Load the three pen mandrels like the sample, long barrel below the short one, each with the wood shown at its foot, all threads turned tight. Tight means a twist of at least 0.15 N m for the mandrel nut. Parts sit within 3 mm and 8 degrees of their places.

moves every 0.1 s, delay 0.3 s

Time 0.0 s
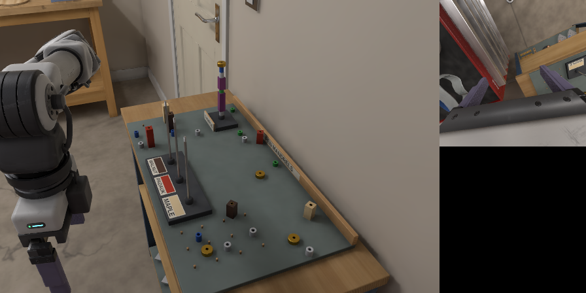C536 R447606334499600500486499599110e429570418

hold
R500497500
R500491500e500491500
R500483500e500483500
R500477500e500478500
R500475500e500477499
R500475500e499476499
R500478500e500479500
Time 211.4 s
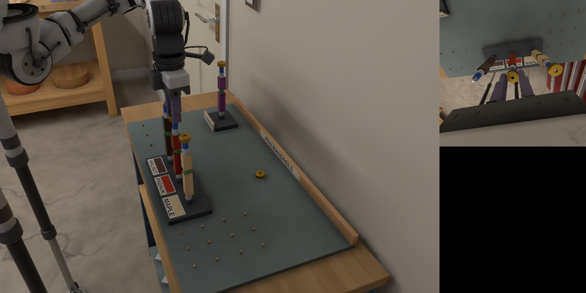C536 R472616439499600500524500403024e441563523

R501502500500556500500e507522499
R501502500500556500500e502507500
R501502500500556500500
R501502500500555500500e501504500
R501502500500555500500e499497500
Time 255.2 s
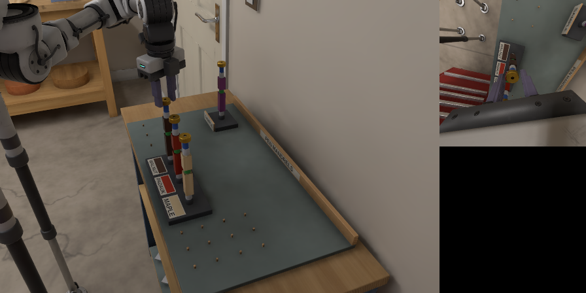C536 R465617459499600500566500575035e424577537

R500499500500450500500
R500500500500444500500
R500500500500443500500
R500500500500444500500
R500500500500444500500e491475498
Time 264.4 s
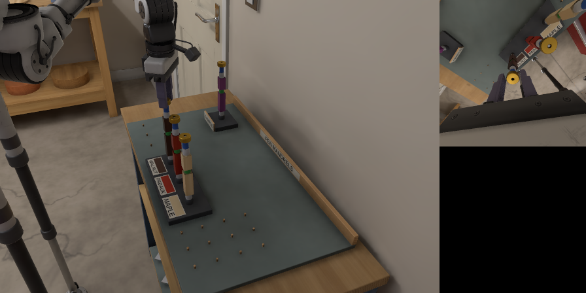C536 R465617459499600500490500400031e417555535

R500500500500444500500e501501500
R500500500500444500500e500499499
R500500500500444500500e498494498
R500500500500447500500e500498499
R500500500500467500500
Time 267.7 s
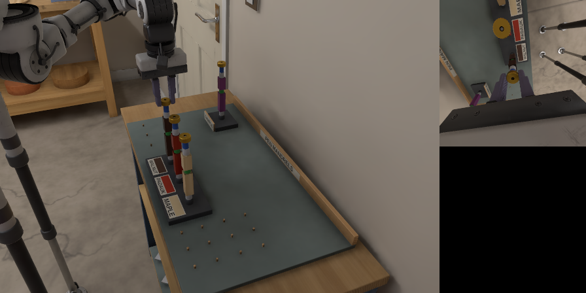C536 R465617459499600500402499481024e422572537

R501500500500557500500
R501500500500556500500e501502500
R502500500500556500500e500498500
R502500500500557500500e501501500
R502500500500557500500e500499500
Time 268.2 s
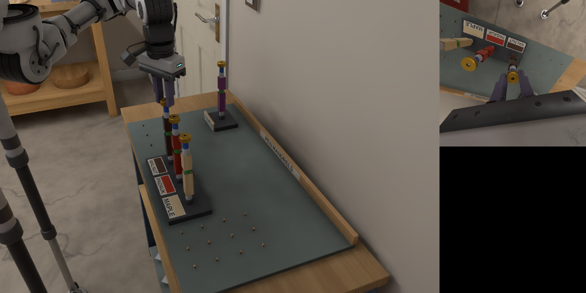C536 R465617459499600500427499568024e422572537

R502500500500557500500
R502500499500557499500e504511500
R502500499500553499500
R502500499500534500500
hold
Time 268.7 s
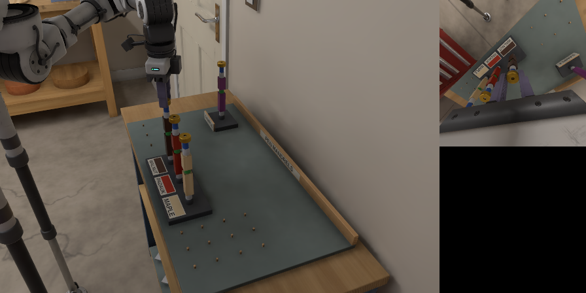C536 R465617459499600500532500595024e423574537

hold
hold
R502500499499500499510
R502500499499500499507
hold
hold
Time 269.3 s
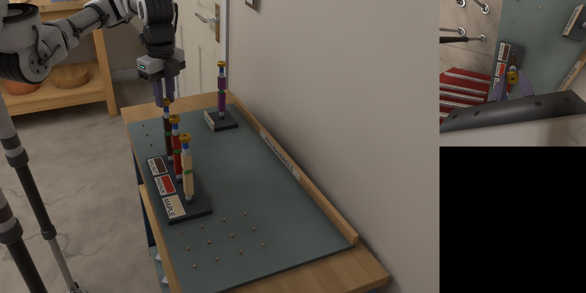C536 R465617459498600501566501575024e424576537

hold
hold
R499500500500488500500
R500500500500466500500
R500500500500450500500
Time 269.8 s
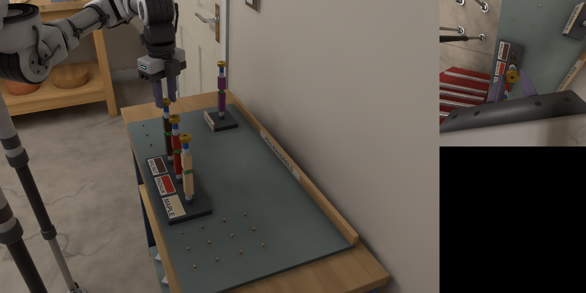C536 R465617459499600500566501575031e424577537

R500500500500444500500
R500500500500444500500
R500500500500444500500
R500500500500444500500
R500500500500444500500
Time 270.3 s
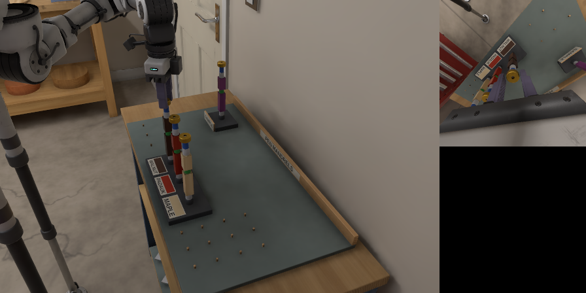C536 R465617459499600500508500600031e422570537

R500500500499444500500
R500500500499444500500e490474495
R500500500500444500500e495486497
R500499500500443500500e498494498
R500500500500443500500e500502501
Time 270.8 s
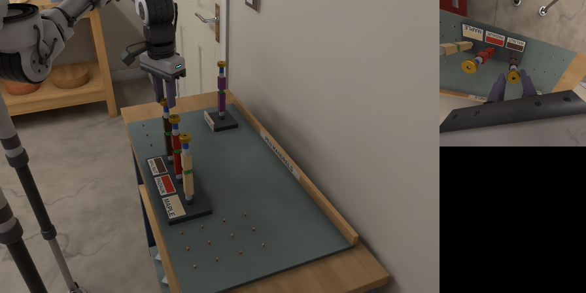C536 R465617459499600500418499558031e418559536

R500500500500444500500e499499501
R500500500500444500500e500502501
R500500500500444500500e499498500
R500500500500444499500e500502501
R500500500500444500500e499498500
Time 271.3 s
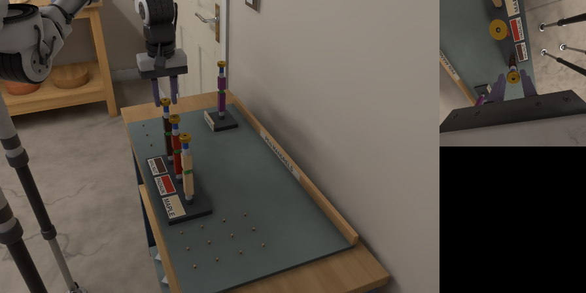C536 R465617459499600500409499458031e417554535

R500500500500444500500e500501500
R500500500500444500500e500500500
R500500500500444500500e502505501
R500500500500443500500e500499500
R500500500500443500500e501502500
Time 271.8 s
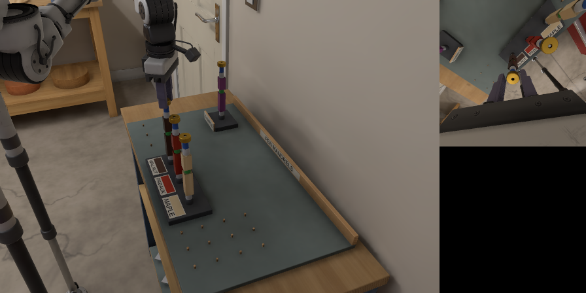C536 R465617459499600500501500400031e417555535

R500500500500444500500e499498500
R500500500500444500500e501502500
R500500500500444500500e499495498
R500500500500456500500
R500500500500478500500
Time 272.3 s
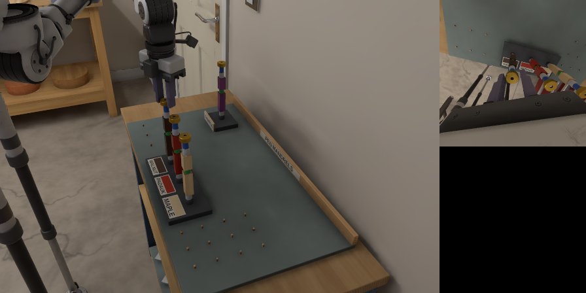C536 R465617459499600500581501442031e417555535

hold
hold
R500500500500501500468
hold
R500500500500500500500
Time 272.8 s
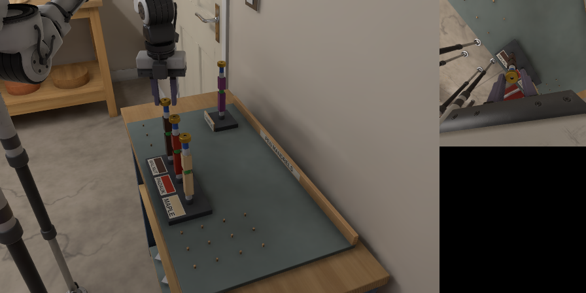C536 R465617459499600500600501499031e416552534

hold
hold
hold
R501500500500504499500
R501500500500523500500
R501500500500544500500e508522505
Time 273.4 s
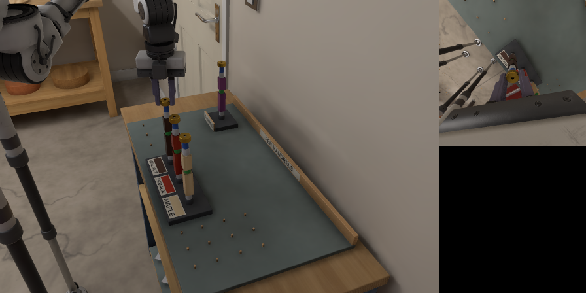C536 R465617459499600500600501498025e416552534

R502500500500554499500
R502500500500557499500
R502500500500557500500
R502500500500557500500e509526503
R502500500500557499500
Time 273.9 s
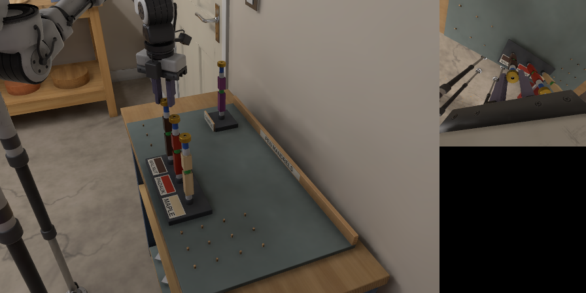C536 R465617459499600500579501439025e419561536

R502500500499556499500
R502500500499556500500e503510500
R502500499500557500500e501502501
R502500499500557499500e501502500
R502500499499557499500e499500500
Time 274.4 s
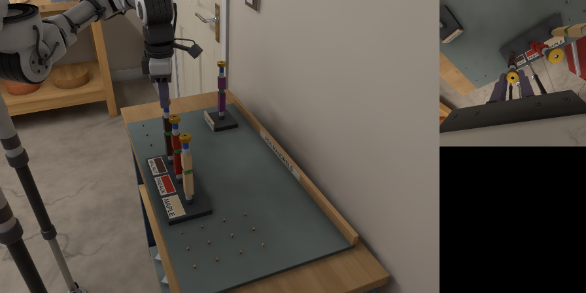C536 R465617459499600500498500400025e422571537

R502500499499557500500
R502500499500557500500e500497500
R502500499499557500500e499497500
R501500499499557500500e499498500
R501500499499557500500e500501500
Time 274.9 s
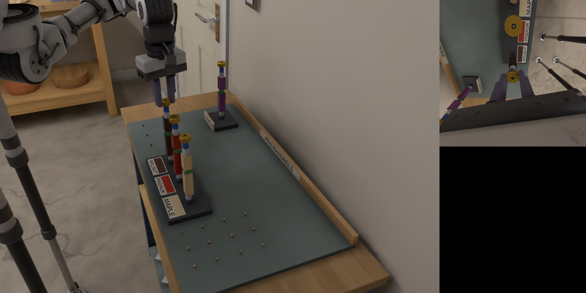C536 R465617459499600500408499461025e422572537

R501500499500557500500
R501500499500557500500e501498499
R501500499500557500500
R501500499500557500500e500498500
R501500499500557500500e499498501
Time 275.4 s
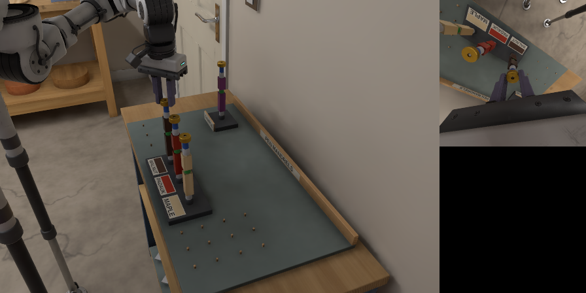C536 R465617459499600500420499560025e422572537

R500500499500556500500e500499500
R500500499500556500500e499497500
R500500499500557500500
R500500500500553500500e504513500
R500500500500533500500
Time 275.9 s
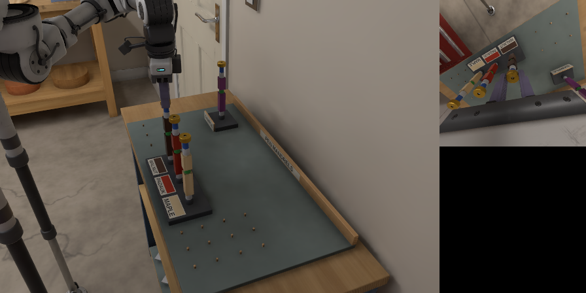C536 R465617459499600500501500600025e422572537

R500500500500512500500
hold
hold
R501500500500500500510
R501500500500500500507
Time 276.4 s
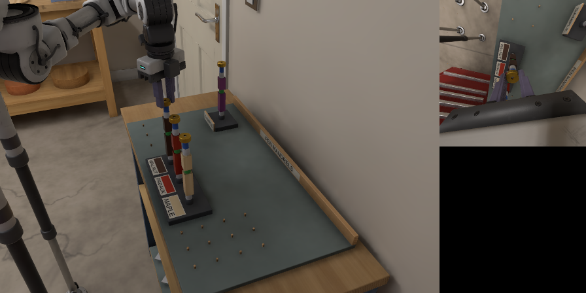C536 R465617459499600500567500575025e423575537

hold
hold
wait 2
R499500500500496500500
R499500500500477500500
R500500500500456500500
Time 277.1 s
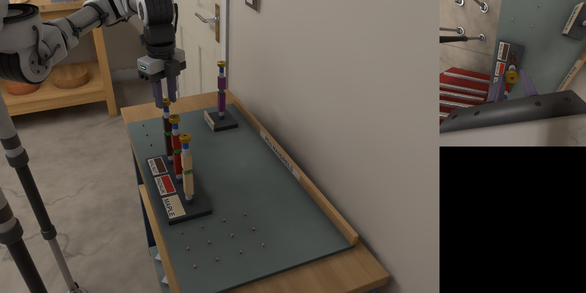C536 R465617459499600500567500575032e424575537

R500500500500446500500
R500500500500444500500e492476499
R500500500499444500500
R500500500499444500500
R500500500500444500500
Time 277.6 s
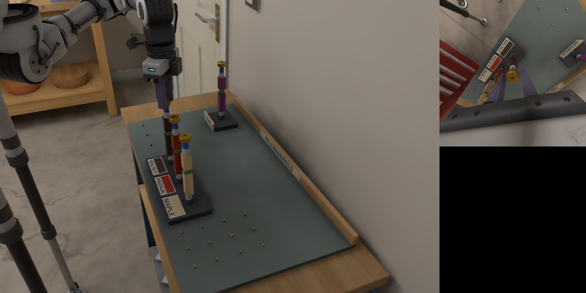C536 R465617459499600500509500600032e421567537

R500500500500443500500
R500500500500443500500
R500500500500444500500e497492499
R500500500500444500500e499498500
R500500500499444500500e500503501
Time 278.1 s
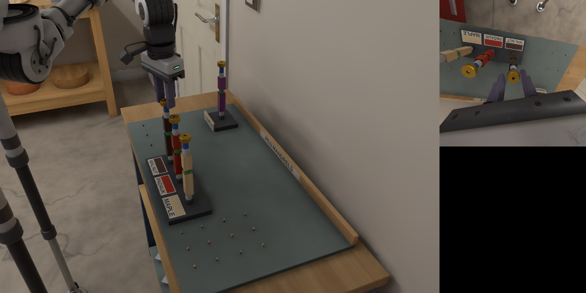C536 R465617459499600500418499557032e417554535

R500500500500444500500e499500501
R500500500500444499500e500503501
R500500500500444499500e499499500
R500500500500444500500e500501501
R500500500500444500500e500498499
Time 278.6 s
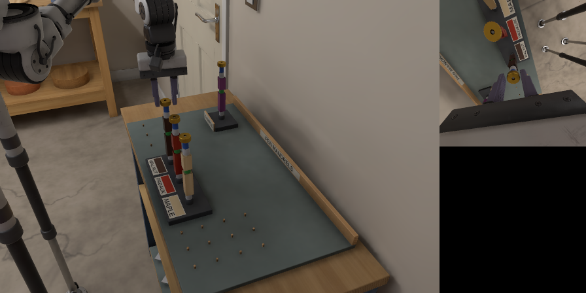C536 R465617459499600500405499468032e417554535

R501500499500444500500e500500501
R500500500500443500500e499498500
R500500500500443500500e500502501
R500500500500444500500e499498500
R500500500500444500500e501501500
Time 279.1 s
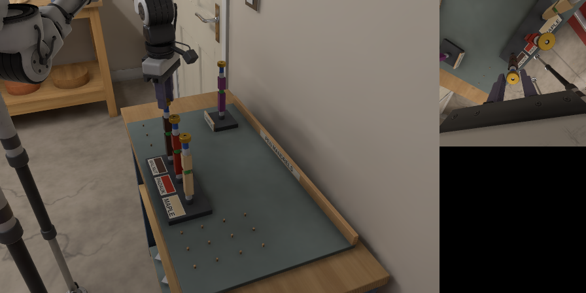C536 R465617459499600500480500402032e417554535

R500500500500444500500e501505502
R500500500500444500500e500503502
R500500500500444500500
R500500500500447500500e496487497
R500500500500467500500
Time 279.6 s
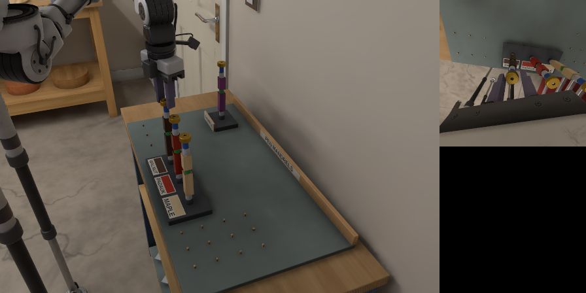C536 R465617459499600500581501441032e417555535

R500500500500488500500e500501500
hold
hold
R500500500500500500468
hold
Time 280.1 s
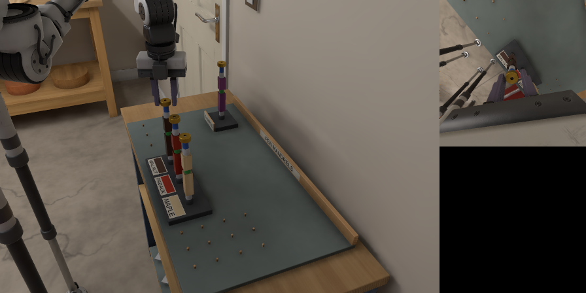C536 R465617459499600500600501499032e416552534

hold
hold
hold
hold
R501500500500504499500
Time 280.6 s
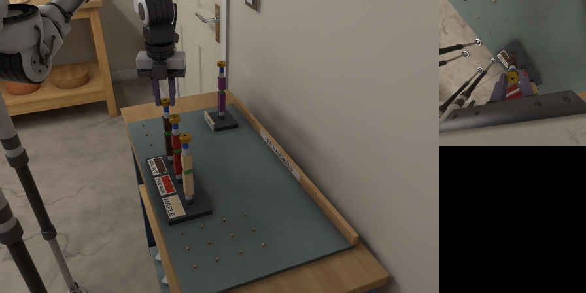C536 R465617459499600500600501499025e416552534

R501500500500523499500
R501500500500544500500
R501500500500555500500e509526506
R502500500500557500500
R502500500500557500500
R502500500500556499500
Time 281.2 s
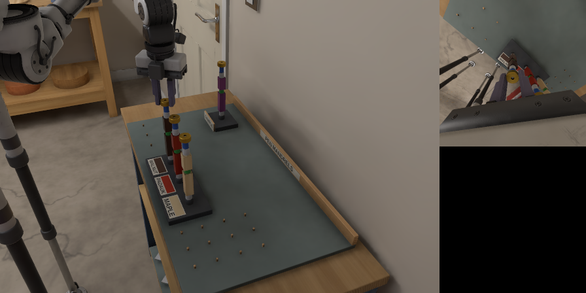C536 R465617459499600500594501467025e417556535

R502500500500556499500e508526502
R502500500500557500500
R502500500500557500500e504510500
R502500499499557500500e500500500
R502500499499557499500e500503500
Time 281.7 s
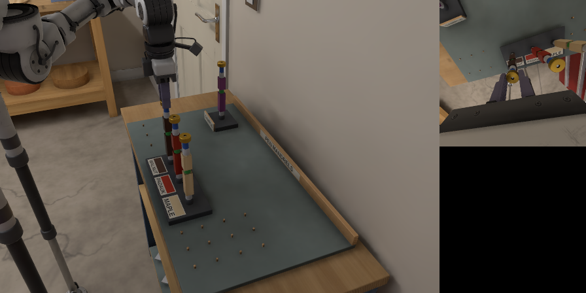C536 R465617459499600500519501402025e421569537

R502500499499557499500e499500500
R502500499500557500500
R501500499500557500500e500501501
R501500499499557500500e499498500
R501500499499556500500e500501500
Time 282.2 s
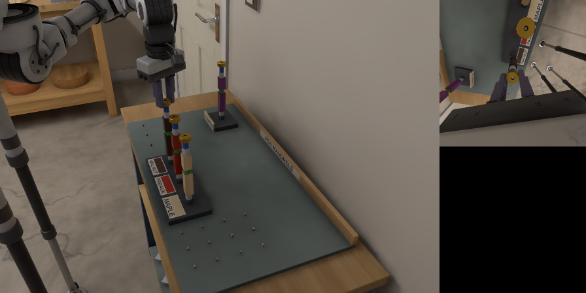C536 R465617459499600500418499443025e423572537

R501500499500556500500e500498500
R501500499500557500500e501502500
R501500499500557500500e499496500
R501500499500557500500e500498500
R501500499500557500500e502504500
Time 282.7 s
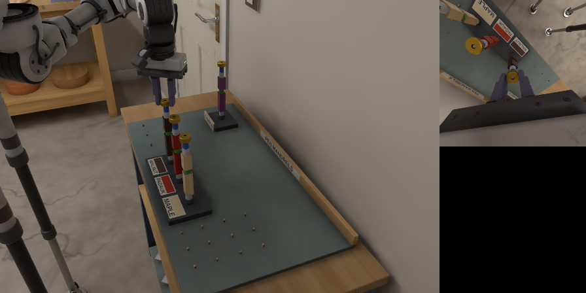C536 R465617459499600500409499542025e422572537

R501500499500557500500e501501500
R501500499500557500500e501501500
R501500499500558500500e499495500
R500500499500558500500e500500500
R500500500500553500500
